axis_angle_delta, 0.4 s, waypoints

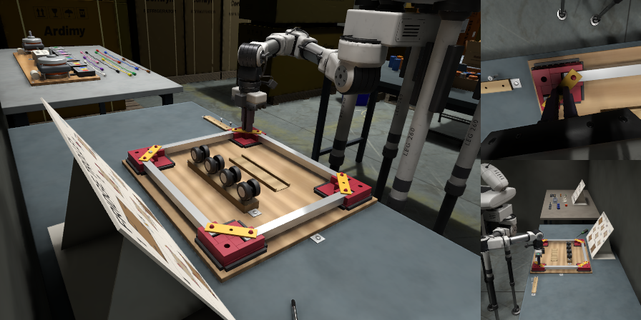R 527 -126 46, -1 0 -100, -36 93 0, 10. Base. Camera 917 778 420, -34 -83 -45, -93 36 5

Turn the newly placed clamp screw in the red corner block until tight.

position: 0.1 0.0 0.0; rotation: 0.00 -0.01 -1.00 49.6; gripper: 0.0
base: 0.0 0.0 0.0
